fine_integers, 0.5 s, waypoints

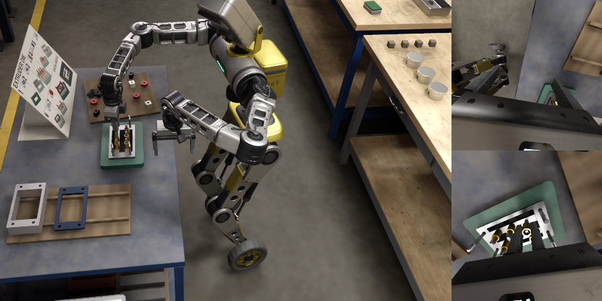R 511 -53 76, 0 0 -100, -38 -93 0, 16. L 360 242 181, 0 0 -100, 98 -21 0, 110. Base. Camera 646 1340 1320, -28 -65 -71, -94 34 6
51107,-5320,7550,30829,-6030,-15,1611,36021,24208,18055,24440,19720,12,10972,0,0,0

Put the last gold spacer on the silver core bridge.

51092,-5302,4959,30840,-6026,11,14,36019,24207,18055,24442,19720,13,10973,-2,1,1
